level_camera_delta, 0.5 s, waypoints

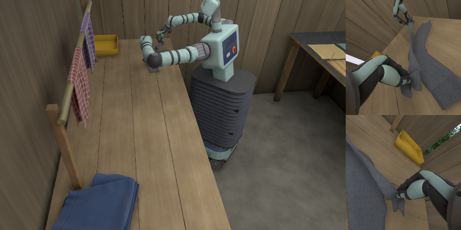R -72 1006 2078, 0 100 -1, -98 0 19, 0, tips 12 32 106, 18 43 106, 3 42 106. L -162 1006 1802, 0 100 0, 23 0 -97, 0, tips 13 -31 105, 18 -41 105, 3 -38 106. Base. Camera 1893, 2 66 75, 100 -4 0

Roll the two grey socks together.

R504500501t506542474i497474485m502486491 L504501500500500499500t506461476i496525485m502513491 B500500500
